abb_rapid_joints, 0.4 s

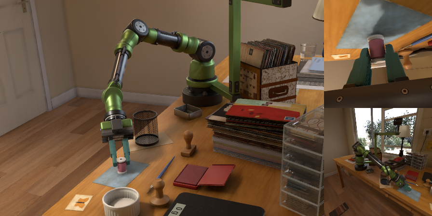R joints -7 65 43 77 8 21 -79, 470 438 38, 13 75 -64, -99 17 0, 27. Camera 696 1487 600, -30 -88 -36, -94 35 -6
MoveAbsJ [-6.6,64.7,43.1,76.6,8.3,21.4,-79.4], vmax, fine, tool0;
g_MoveTo 26.5;

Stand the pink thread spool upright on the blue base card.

MoveAbsJ [-6.7,65.0,43.1,76.3,8.1,21.4,-79.5], vmax, fine, tool0;
g_MoveTo 51.5;
